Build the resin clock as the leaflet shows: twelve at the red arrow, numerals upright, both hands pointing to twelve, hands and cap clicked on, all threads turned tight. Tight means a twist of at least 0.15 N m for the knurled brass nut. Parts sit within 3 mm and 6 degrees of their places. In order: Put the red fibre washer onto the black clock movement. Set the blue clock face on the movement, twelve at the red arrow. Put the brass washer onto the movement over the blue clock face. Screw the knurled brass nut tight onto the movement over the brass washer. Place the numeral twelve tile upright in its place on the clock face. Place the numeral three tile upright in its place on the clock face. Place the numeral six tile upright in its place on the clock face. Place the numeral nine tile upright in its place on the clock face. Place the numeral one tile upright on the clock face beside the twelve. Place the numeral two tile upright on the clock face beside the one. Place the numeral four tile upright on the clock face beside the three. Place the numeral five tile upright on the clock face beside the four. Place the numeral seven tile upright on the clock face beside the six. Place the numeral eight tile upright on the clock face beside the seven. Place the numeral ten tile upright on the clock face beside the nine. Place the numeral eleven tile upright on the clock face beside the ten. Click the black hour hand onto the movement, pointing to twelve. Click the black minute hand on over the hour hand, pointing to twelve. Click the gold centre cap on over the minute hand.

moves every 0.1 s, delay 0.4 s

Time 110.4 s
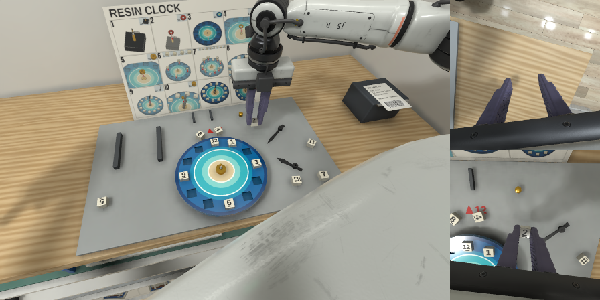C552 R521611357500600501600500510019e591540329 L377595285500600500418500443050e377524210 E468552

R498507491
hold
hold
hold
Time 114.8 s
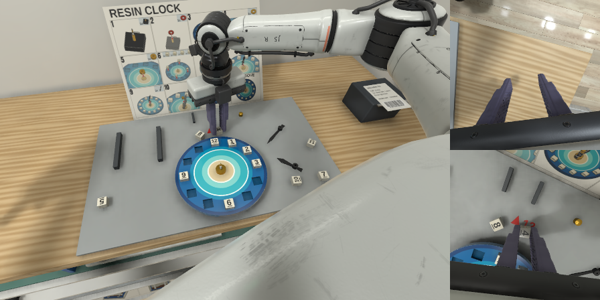C552 R497620359500600500589500545019e568544337 L377595285500600501418500443050e377524210 E468552

R509468484500486500500
R517470469500474499500
R522479459500465499500
R525489453499460499500
R526496451499459499500
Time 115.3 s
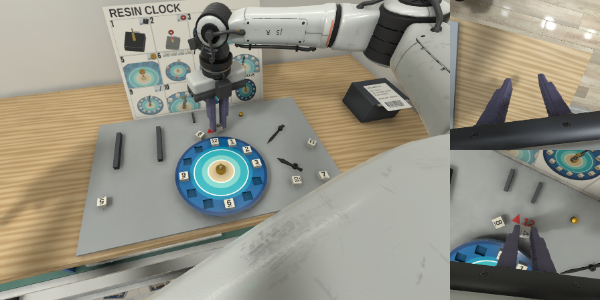C552 R497615359500600500588500547019e569542337 L377595285500600500418500443050e377524210 E468552

R526501451499459500500
R526507451498459499500e525500489
R525511454498461499500
R519513465499470499500
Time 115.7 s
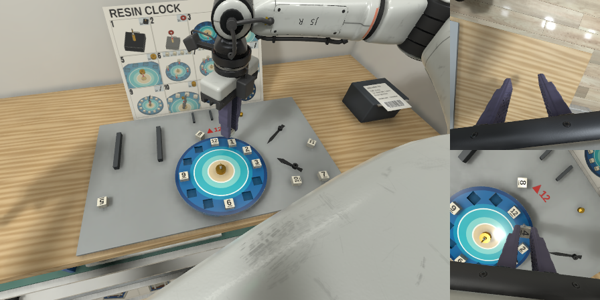C552 R507605339500600501549499587019e584538332 L377595285500600500418500443050e377524210 E468552

R511514478499482500500
R505509490499492500500
hold
R500501500
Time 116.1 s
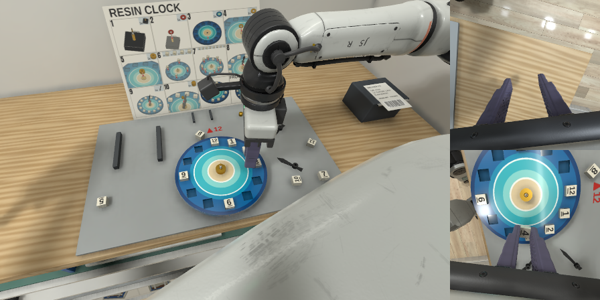C552 R517607321500600501497499600019e592538329 L377595285500600500418500443050e377524210 E468552

R500501500500500500500
hold
R500503500
R499506501
